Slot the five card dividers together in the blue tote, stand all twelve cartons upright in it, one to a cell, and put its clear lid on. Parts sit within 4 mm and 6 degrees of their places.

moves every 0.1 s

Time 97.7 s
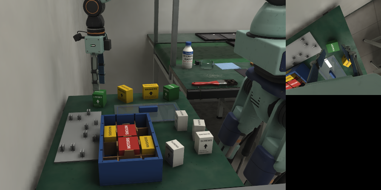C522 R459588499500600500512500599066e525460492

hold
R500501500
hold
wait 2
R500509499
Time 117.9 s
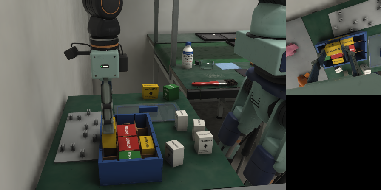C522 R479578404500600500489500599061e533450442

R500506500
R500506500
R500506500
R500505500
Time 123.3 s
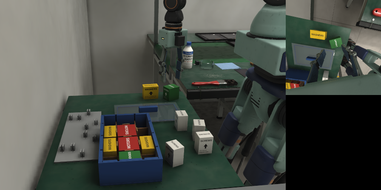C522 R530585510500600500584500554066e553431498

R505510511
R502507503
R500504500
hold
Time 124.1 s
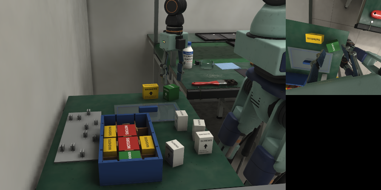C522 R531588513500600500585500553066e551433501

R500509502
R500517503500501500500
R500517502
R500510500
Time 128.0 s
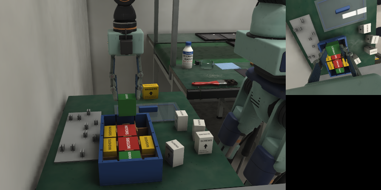C522 R489574438501600501599499511052e545436444

R496507494
R499505498
hold
hold
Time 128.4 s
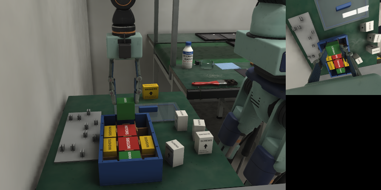C522 R488576437500600500599500511052e543438443

R500500500
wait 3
R500501501
R500502501
R500503501
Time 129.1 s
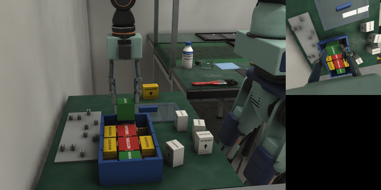C522 R488577437500600500599500511052e543438443

R500504501
R500505501
R500506500
R500506500
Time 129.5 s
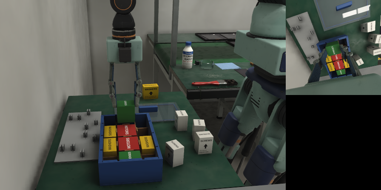C522 R488579437500600500599500511052e542439443

R500506501
R500505501
R500505500
R500506500
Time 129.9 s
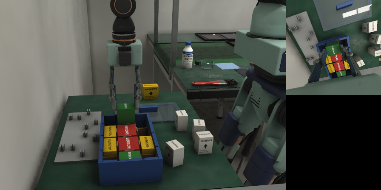C522 R488581437500600500599500511052e540441443

R500506500
R500505500
R500505500
R500506500
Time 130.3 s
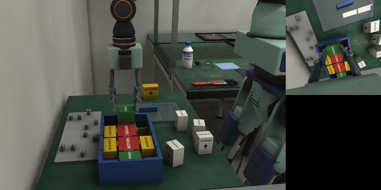C522 R488584438500600500599500511052e539442442

R500505500
hold
hold
hold
R500508499
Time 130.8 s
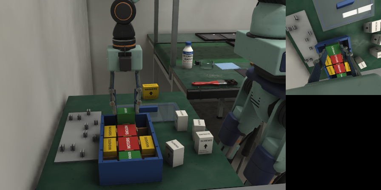C522 R488585438500600500599500511052e539443442

R500516499
R500519500
R500517500
R500512500
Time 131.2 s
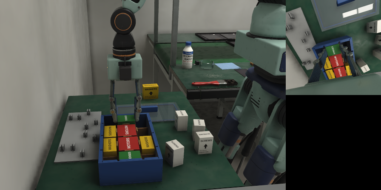C522 R488592437501600500599499511052e535448441

R500507500500500500510
hold
hold
hold
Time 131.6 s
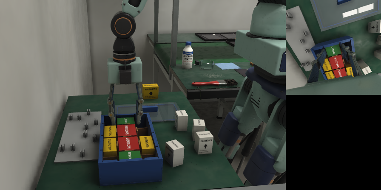C522 R488594437501600500599499511062e534449441

hold
hold
R501488505
R503476512e511481512
R508474526e512478520
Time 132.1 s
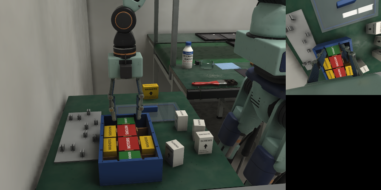C522 R489589440500600500599500511062e536445444

R512480540500499500514e510479526
R513488548e506484530
R514495550500499500500e503489531
R515499550e502493532
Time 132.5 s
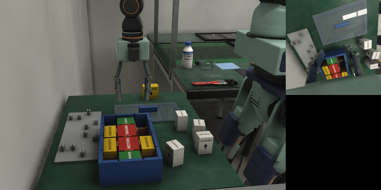C522 R494583459500600500599500512076e539438456

R515500550501499499500e502495532
R515501550501498499500e502496532
R514501550e503497532
R514501550500499500500e504498532
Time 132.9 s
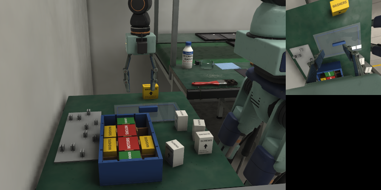C522 R500583481500600500599500514076e540436471

R515501551
R515501551500499500500
R515501550
R514502548501499500500
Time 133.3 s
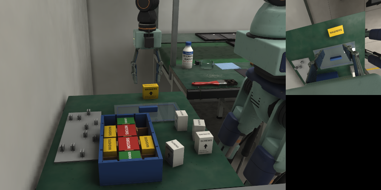C522 R506584503500600500599500516076e542435486

R512503542
R508508530
R505511518
R502510507
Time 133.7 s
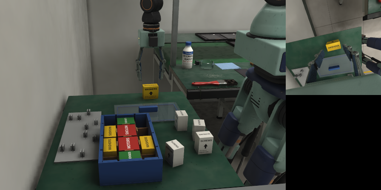C522 R509587517500600500599500516076e543438495

R501507502
hold
hold
hold
hold
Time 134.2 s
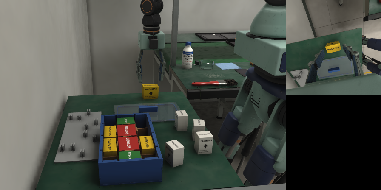C522 R509588517500600500599500516076e542439496

hold
R500509499
R500517498499501500500
R500516499
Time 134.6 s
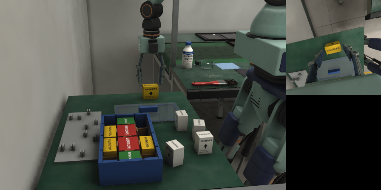C522 R509592517500600500599500516076e540442497

R499509500
R500504500
hold
hold
R500500500500500500480
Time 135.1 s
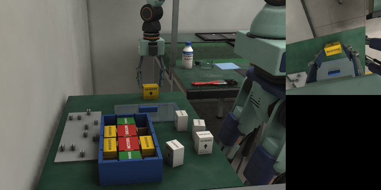C522 R509595517500600500599500515076e539444498

hold
hold
hold
hold
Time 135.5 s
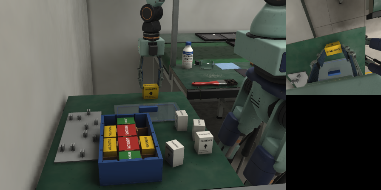C522 R509595517500600500599500516062e539444498

hold
hold
R500500500500500500490
hold
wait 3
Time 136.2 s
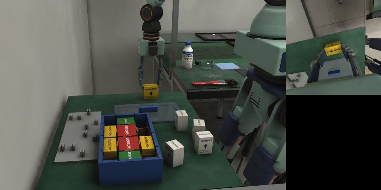C522 R509595517500600500599500516061e539444498

R500487496
R499475489500499500500
R497470475500493500500
R496473461500486500500
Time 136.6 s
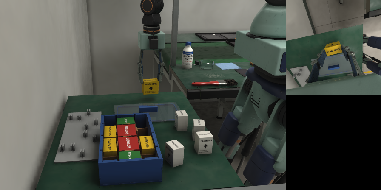C522 R509586511500600500598500520061e543437493

R495480452500478499500
R495487449500473499500
R494491447500470500500
R494492447500470500500
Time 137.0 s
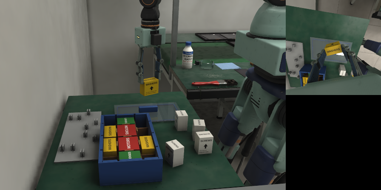C522 R507579490500600500584500555061e546431480

R494492447500470499500
R494492447499470499500
R494492446499469500500
R495492447499470500500e502498485
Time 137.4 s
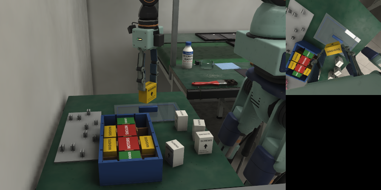C522 R505576467501600500551499586061e548429470

R494492447500470500500e501499485
R493492447500470500500
R494492446500471500500
R494493448499474500500
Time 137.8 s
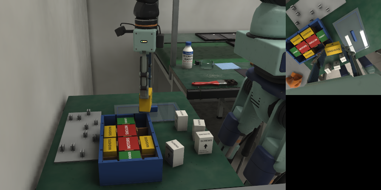C522 R503572443501600501508499600061e548429462

R495497452499482500500
R496502457499489500500
R497509470
R498513485500499500500
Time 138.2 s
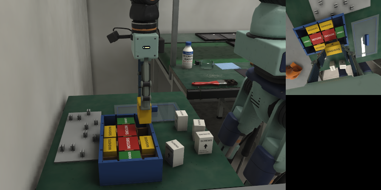C522 R502573425501600501489499599061e545433454

R499511495
R500506498
R500502500
hold
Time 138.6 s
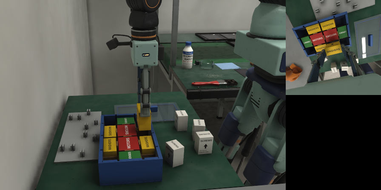C522 R501576424501600501489499599061e543435453

hold
hold
R500500500
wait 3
R500502501
R500504501
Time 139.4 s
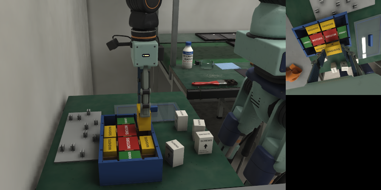C522 R501577424501600501489499599061e543435453

R500505501
R500505500
R501505500
R501506500
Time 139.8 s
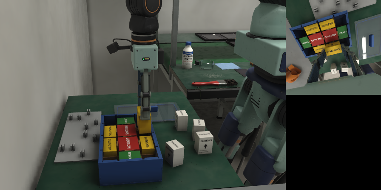C522 R502579424501600501489499599061e542436452

R500506500
R500506500
R500505500
R500505500
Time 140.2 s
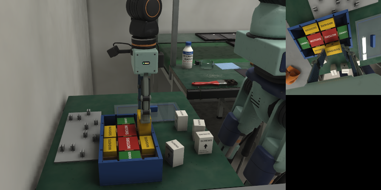C522 R502582424501600501489499599061e541438451

R500506500
R500506500
R500505499
R500505500
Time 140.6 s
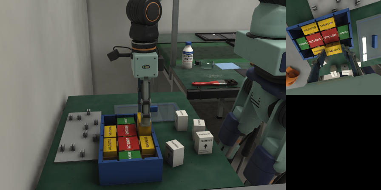C522 R502584424501600501489499599061e539439450

R500506500
R500506500
R500505500
R499505500
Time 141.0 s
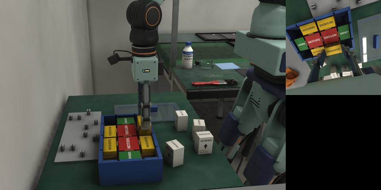C522 R502587424501600501489499599061e538441450

R499506500
R500506500
R501506501
R500505501
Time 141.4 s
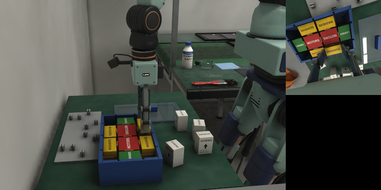C522 R502589425501600501489499599061e537442449

R500506500
R500505499
R500504500
hold
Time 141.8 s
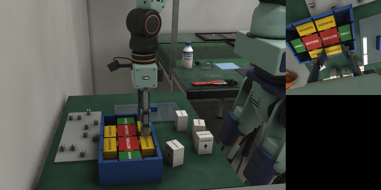C522 R501591424501600501489499599061e536444448

hold
hold
R501500499500500500510
hold
R500500500
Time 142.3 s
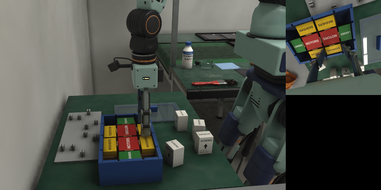C522 R502591424501600501489499599071e536444448

hold
hold
hold
R506490505
R514482512499500500483
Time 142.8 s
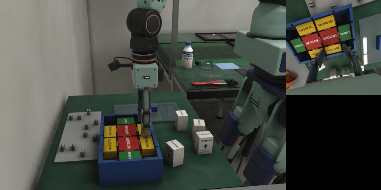C522 R502591425501600501489499599071e537443449

R525483522
R535490530
R539495533
R540497533
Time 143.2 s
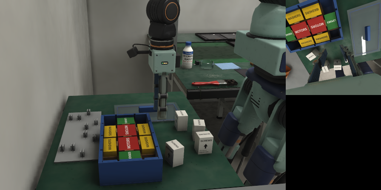C522 R516585437500600500489500599054e544433455

R539498533501501500500
R536499531
R528504523
R519510516500500499500
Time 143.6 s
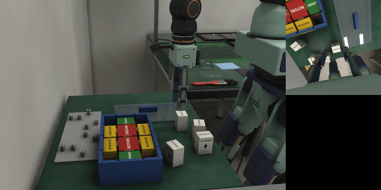C522 R530584449499600500490500599054e549429458

R509510508
R503507503
R500504500
hold
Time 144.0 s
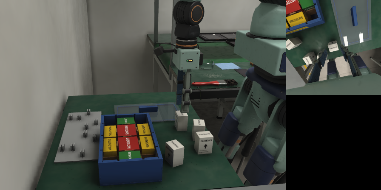C522 R533588452500600500490500599054e546431458

hold
hold
hold
R500509500
R500517500
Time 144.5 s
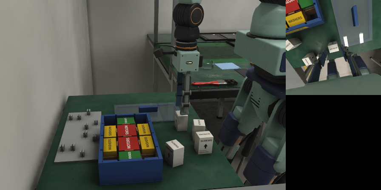C522 R533589452500600500490500599054e545432457

R501516500
R501510500
hold
R500501500
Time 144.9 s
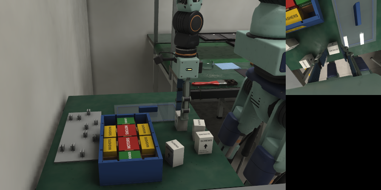C522 R533594452500600500490500599054e541437454

hold
R500500501500500500479
hold
R500500500
hold
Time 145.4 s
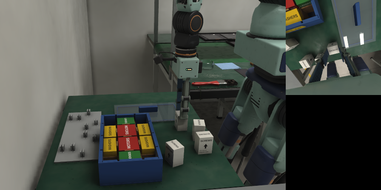C522 R533594452500600500490500599041e541437454

hold
hold
hold
R500500500500500500490
hold
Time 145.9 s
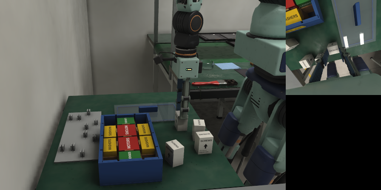C522 R533594452500600500490500599040e541437454

hold
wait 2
R498487498
R495473494
R486466484
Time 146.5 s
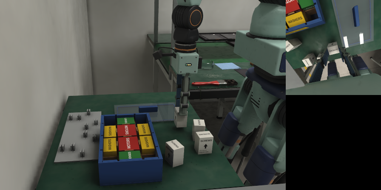C522 R532589451500600500490500599040e546432456

R477467474
R470474466
R467481462
R466488461e493506491
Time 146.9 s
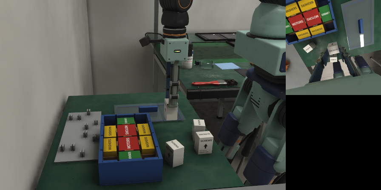C522 R521577437501600500489500599040e552427457

R464491460e489510489
R464493460e487513487
R465494459500499501500e486514485
R465494459e486516484
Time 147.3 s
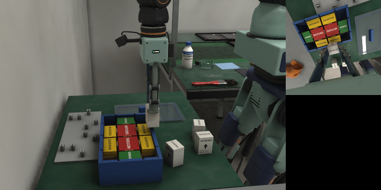C522 R506574420501600501489499599040e546432451

R464494459
R464494460
R465495460
R466498462
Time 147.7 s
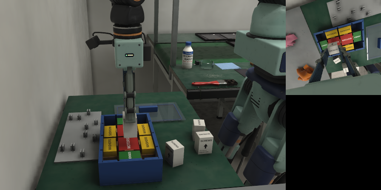C522 R491571402501600501489499599040e540442443

R469503465
R479509476
R488513487
R495511495499500501500
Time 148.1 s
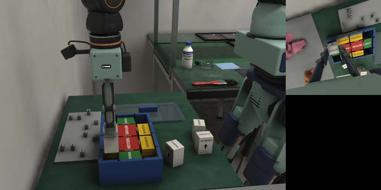C522 R481574390501600501489499599040e534452436

R498507499
hold
R500501501
hold
